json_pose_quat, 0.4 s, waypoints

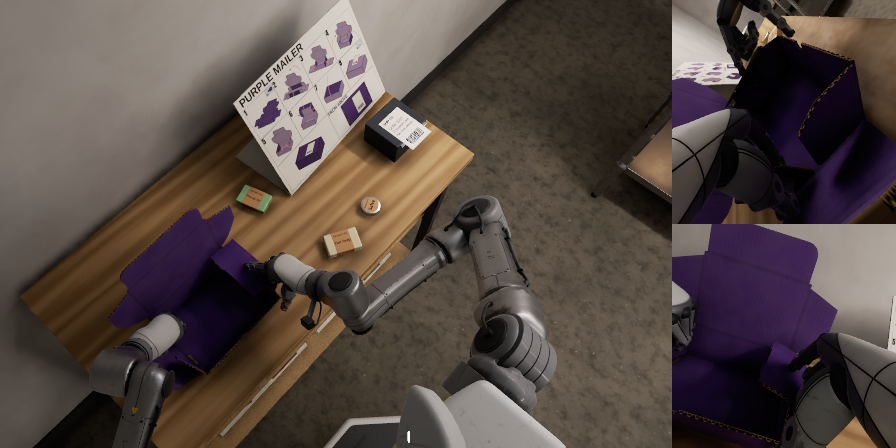R 554 -114 75, 34 33 -88, 94 -9 33, 75, tips 9 -10 133, 17 114 133, 7 47 80, -11 43 72. L 648 107 36, 36 0 -93, 0 100 0, 0, tips 18 -42 122, 20 -55 123, 7 -50 67, -11 -47 60. Base. Camera 170 115 1303, 27 -33 -90, -74 -67 2
{"right": {"position": [0.554, -0.114, 0.075], "rotation": [0.001, -0.697, -0.674, -0.244], "gripper": 0.075, "thumb": [0.009, -0.010, 0.133], "index": [0.017, 0.114, 0.133], "middle": [0.007, 0.047, 0.080], "ring": [-0.011, 0.043, 0.072]}, "left": {"position": [0.648, 0.107, 0.036], "rotation": [0.181, 0.000, 0.983, 0.002], "gripper": 0.000, "thumb": [0.018, -0.042, 0.122], "index": [0.020, -0.055, 0.123], "middle": [0.007, -0.050, 0.067], "ring": [-0.011, -0.047, 0.060]}, "base": [0.000, 0.000, 0.000]}

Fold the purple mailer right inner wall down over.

{"right": {"position": [0.556, -0.115, 0.071], "rotation": [0.007, -0.699, -0.675, -0.236], "gripper": 0.053, "thumb": [0.011, 0.005, 0.134], "index": [0.016, 0.096, 0.135]}, "left": {"position": [0.647, 0.107, 0.031], "rotation": [0.176, 0.000, 0.984, 0.002], "thumb": [0.018, -0.061, 0.113], "index": [0.023, -0.038, 0.113], "middle": [0.007, -0.049, 0.069]}}
